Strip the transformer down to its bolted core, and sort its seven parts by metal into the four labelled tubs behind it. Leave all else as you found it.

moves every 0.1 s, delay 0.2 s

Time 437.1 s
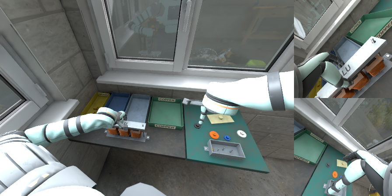C544 R553594323500600500549500587081t513490603i518589604m503590605e590511260 L463639343500600500483500401038t513487605i517437605m504437605e391589290

Lt501486498i500510499m500503499
Lt502478495i500515497m500506498
L500493499m500507498
L500486499t502478495i500515497m500509498
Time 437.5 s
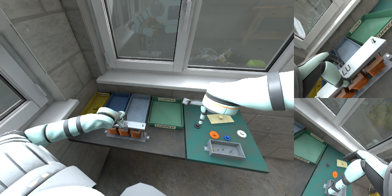C544 R553594323500600500549500587081t513490603i518589604m503590605e590511260 L463639343500600500483500401035t513485605i517438605m504438605e391589290

L501479499501496500500
L501473499501490500500
L503475504500486500500t502478494
L505481511500483500500
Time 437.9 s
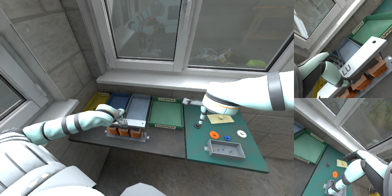C544 R553594323500600500549500587081t513490603i518589604m503590605e590511260 L464633343500600500488500401033t513485605i518439605m504439605e391588291

L508489520500481500500
L511495529500481500500
L513499532500482501500
L513500531500482500500
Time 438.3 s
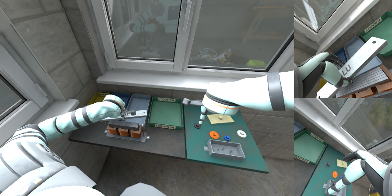C544 R553594323500600500549500587081t513490603i518589604m503590605e590511260 L466627351500600500514500401033t513485604i518439606m504439605e398592298

L513501531501482500500
L513502534501482500500
L513504533501481500500
L512506530501481500500
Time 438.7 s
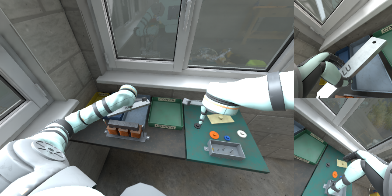C544 R553594323500600500549500587081t513490603i518589604m503590605e590511260 L471628365500600500541500409033t513485604i518439606m504438605e414599307

L510508527501482500500
L508511523501482500500
L506513518501482500500
L505515513501482500500e528497509
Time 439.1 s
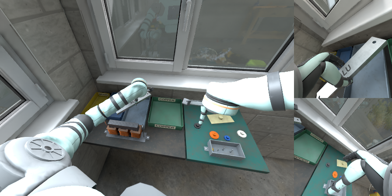C544 R553594323500600500549500587081t513490603i518589604m503590605e589511259 L476632379500600499566499425033t513485604i518439606m504438605e431601315

L503520510501481500500e527496507
L502525509501481500500e527496506
L501530507501484500500
L501535506501487500500
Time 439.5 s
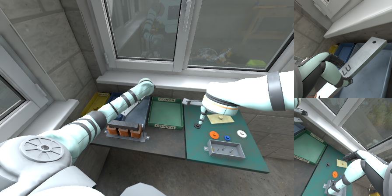C544 R553594323500600500549500587081t513490603i518589604m503590605e589511260 L478642386500600500584500447033t513485604i518439606m504438605e444600318

L500535503501491500500
L500533500
L500526499
L499518498
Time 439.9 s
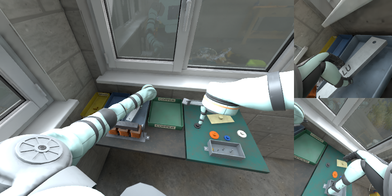C544 R553594323500600500549500587081t513490603i518589604m503590605e589510259 L478657388500600500593500462033t513485604i518439606m504438605e455598320

L499510498
hold
hold
hold
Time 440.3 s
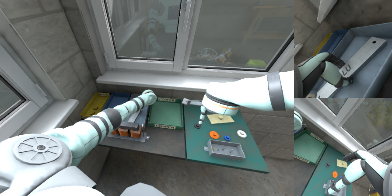C544 R553594323500600500549500587081t513490603i518589604m503590605e589510259 L478666388500600500592500462033t513485604i518439606m504438605e460598320

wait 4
L500498497t501484497i499511497m500506498
Lt500495500i500503500m500502500
Lt500501500i500499500m500499500
Lt500501500i500498500m500498500
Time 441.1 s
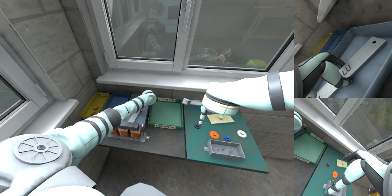C544 R553594323500600500549500587081t513490603i518589604m503590605e589510259 L478666388500600500592500462034t513485604i518439606m504438605e460598319

Lt500501500i500498500m500498500
Lt500502500i500498500m500497500
L500498499t500505500i500493500m500494500
Lt500500499i500497500m500498500
L500491498t500502500i500496500m500497500
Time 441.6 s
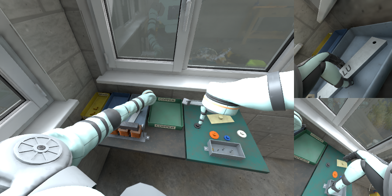C544 R553594323500600500549500587081t513490603i518589604m503590605e589511260 L478666388500600500592500462040t513488605i518436606m504435606e460598320

L500480498
L500471498500504500500t500501500
L500465498500511500500e476500501
L499462498500516500500e472498502
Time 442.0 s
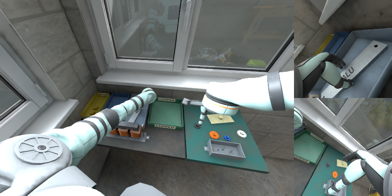C544 R553594323500600500549500587081t513490603i518589604m503590605e589511259 L478660388500600501592500461046t513490605i518432606m504432606e457598319

L499461498500518500500
L500464497500518500500
L500468495499518501500
L499472492499518501500
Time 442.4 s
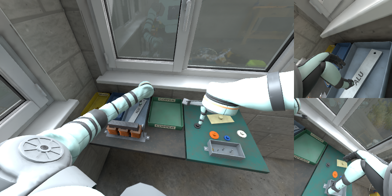C544 R553594323500600500549500587081t513490603i518589604m503590605e589511260 L478644388501600501580500440046t513490604i518431606m504432606e445599320

L497475489500518500500
L495479484500518500500
L493482479499518500500e469493494
L492484475499518500500e466492492
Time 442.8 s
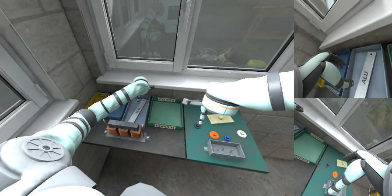C544 R553594323500600500549500587081t513490603i518589604m503590605e589511260 L477633384500600501560501420046t513490604i518431606m504432606e434597319

L491487471500518500500e466493489
L490490467500517500500
L488493463499517500500
L488495462499518500500
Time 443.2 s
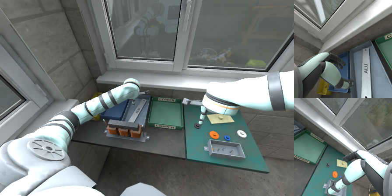C544 R553594323500600500549500587081t513490603i518589604m503590605e590511260 L473627373500600501535501406046t513490604i518431606m504432606e419594314

L488496463499518500500
L488498464499518500500
L489499465499518499500
L490506469499516499500
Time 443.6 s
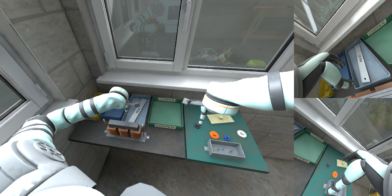C544 R553594323500600500549500587081t513490603i518589604m503590605e590511260 L468625357499600501508501400046t513490604i518431606m504432606e403589305

L491515473500513500500
L494523481500509500500
L498529491
L499528497
